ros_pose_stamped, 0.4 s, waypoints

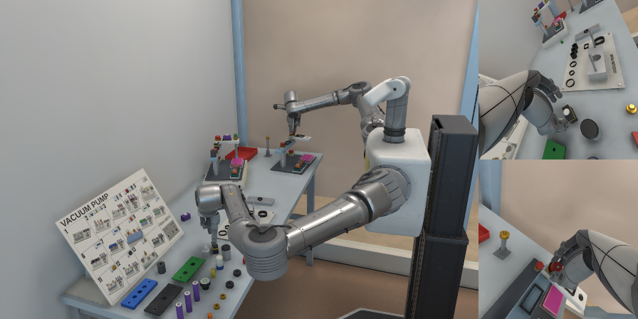R 527 -755 947, 2 1 -100, -2 -100 -1, 17, tips 16 34 133, 27 66 135, 7 69 136, -11 46 61. L 628 180 851, -1 0 -100, -50 87 0, 48, tips 13 -19 134, 26 -84 135, 6 -83 135, -11 -43 72. Base. Camera 145 1240 1583, 31 -88 -36, -95 -31 -5
right_pose: {position: {x: 0.5267, y: -0.7550, z: 0.9475}, orientation: {x: -1.000, y: 0.012, z: -0.011, w: 0.004}}
right_gripper: {position: 0.0175}
right_thumb: {thumb_x: 0.0158, thumb_y: 0.0335, thumb_z: 0.1334}
right_index: {index_x: 0.0267, index_y: 0.0657, index_z: 0.1346}
right_middle: {middle_x: 0.0066, middle_y: 0.0687, middle_z: 0.1359}
right_ring: {ring_x: -0.0112, ring_y: 0.0459, ring_z: 0.0607}
left_pose: {position: {x: 0.6282, y: 0.1804, z: 0.8508}, orientation: {x: 0.258, y: -0.966, z: -0.001, w: 0.002}}
left_gripper: {position: 0.0483}
left_thumb: {thumb_x: 0.0134, thumb_y: -0.0188, thumb_z: 0.1336}
left_index: {index_x: 0.0256, index_y: -0.0835, index_z: 0.1349}
left_middle: {middle_x: 0.0065, middle_y: -0.0829, middle_z: 0.1350}
left_ring: {ring_x: -0.0109, ring_y: -0.0435, ring_z: 0.0718}
base: {forward: 0.0000, left: 0.0000, turn_left: 0.000}

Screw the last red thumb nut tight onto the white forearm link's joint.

right_pose: {position: {x: 0.5249, y: -0.7561, z: 0.9476}, orientation: {x: -1.000, y: 0.015, z: -0.010, w: 0.005}}
right_gripper: {position: 0.0229}
right_thumb: {thumb_x: 0.0150, thumb_y: 0.0298, thumb_z: 0.1332}
right_index: {index_x: 0.0259, index_y: 0.0697, index_z: 0.1350}
right_middle: {middle_x: 0.0066, middle_y: 0.0731, middle_z: 0.1360}
right_ring: {ring_x: -0.0107, ring_y: 0.0451, ring_z: 0.0609}
left_pose: {position: {x: 0.6279, y: 0.1803, z: 0.8510}, orientation: {x: 0.258, y: -0.966, z: -0.001, w: 0.002}}
left_thumb: {thumb_x: 0.0131, thumb_y: -0.0192, thumb_z: 0.1335}
left_ring: {ring_x: -0.0110, ring_y: -0.0437, ring_z: 0.0713}
base: {forward: 0.0000, left: 0.0000, turn_left: 0.001}
